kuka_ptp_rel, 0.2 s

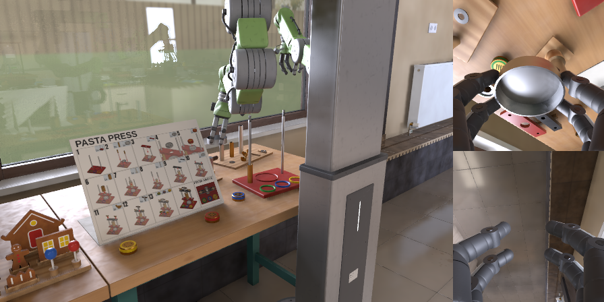R joints 28 27 63 34 95 159 79, 533 -512 378, -2 -27 -96, 100 -8 0, 39, tips 18 -28 147, 18 27 147, -18 27 146, -18 -27 146. L joints -32 -31 76 60 32 -129 34, 427 48 155, 15 18 -97, -75 66 0, 67, tips 19 43 146, 18 -40 146, -18 -40 147, -18 42 147. Torso joints 826. Base. Camera -673 883 509, 75 -60 -28, -63 -78 -2

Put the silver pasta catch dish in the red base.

R: PTP_REL {A1 -0.03, A2 -0.05, A3 0.10, A4 -0.03, A5 -0.06, A6 0.04, A7 -0.02}
R: GRIP(38.8)
L: PTP_REL {A1 -8.38, A2 -1.00, A3 -3.40, A4 2.66, A5 -2.69, A6 4.97, A7 -8.01}
L: GRIP(51.9)
